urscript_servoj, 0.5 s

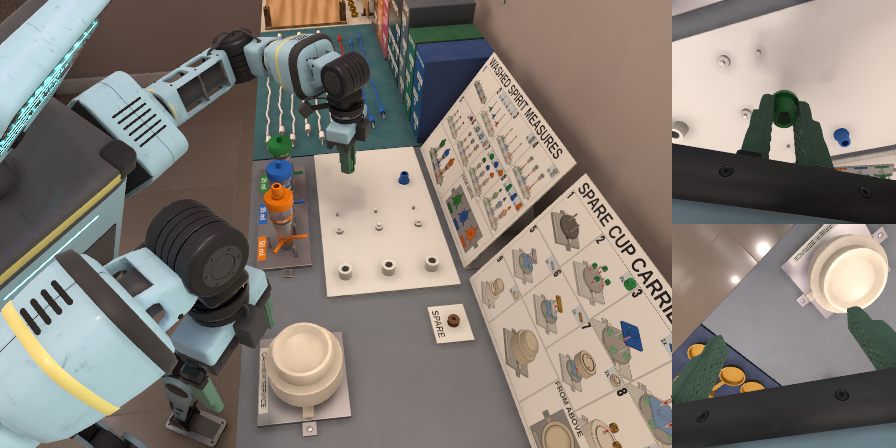R joints 141 14 -90 85 -69 97 -108, 497 -22 237, 0 0 -100, 0 100 0, 110. L joints -23 93 61 107 94 -98 22, 413 508 129, 1 1 -100, -4 100 1, 19. Torso joints 374. Base. Camera 737 -219 755, -31 63 -71, 91 41 -4
servoj([2.4629, 0.2429, -1.5732, 1.4816, -1.2109, 1.6882, -1.8813]) # right
rq_move(0) # right
servoj([-0.4049, 1.6301, 1.0718, 1.8635, 1.6420, -1.7030, 0.3839]) # left
rq_move(211) # left
set_torso([0.374])
set_base([0.000, 0.000, 0.0000])

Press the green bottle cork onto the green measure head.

servoj([2.4584, 0.2426, -1.5759, 1.4819, -1.2134, 1.6854, -1.8820]) # right
servoj([-0.4059, 1.3450, 1.3407, 2.0931, 1.6580, -2.0005, 0.6335]) # left
rq_move(255) # left
set_torso([0.375])
